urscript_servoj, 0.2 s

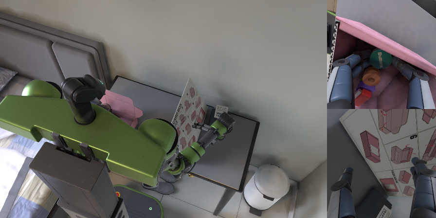R joints 26 14 86 0 -109 -101, 501 -329 137, 7 67 -74, 28 69 66, 126, tips 0 -76 146, 12 74 147, -12 74 147. L joints 4 -13 101 -14 -50 -158, 441 262 29, 0 0 -100, 94 35 0, 43, tips 0 30 145, 12 -31 147, -12 -30 147. Torso joints 686. Base. Camera -331 -396 1633, 51 19 -84, 36 -93 1
servoj([0.4574, 0.2518, 1.4997, 0.0050, -1.8996, -1.7669]) # right
rq_move(0) # right
set_thumb([0.000, -0.076, 0.146]) # right
set_index([0.012, 0.074, 0.147]) # right
set_middle([-0.012, 0.074, 0.147]) # right
servoj([0.0616, -0.2273, 1.7583, -0.2429, -0.8656, -2.7547]) # left
rq_move(168) # left
set_thumb([0.000, 0.030, 0.145]) # left
set_index([0.012, -0.031, 0.147]) # left
set_middle([-0.012, -0.030, 0.147]) # left
set_torso([0.686])
set_base([0.000, 0.000, 0.0000])

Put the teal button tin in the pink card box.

set_thumb([0.000, -0.075, 0.146]) # right
rq_move(158) # left
set_thumb([0.000, 0.033, 0.145]) # left
set_index([0.012, -0.034, 0.147]) # left
set_middle([-0.012, -0.033, 0.147]) # left
set_base([0.000, 0.000, -0.0001])
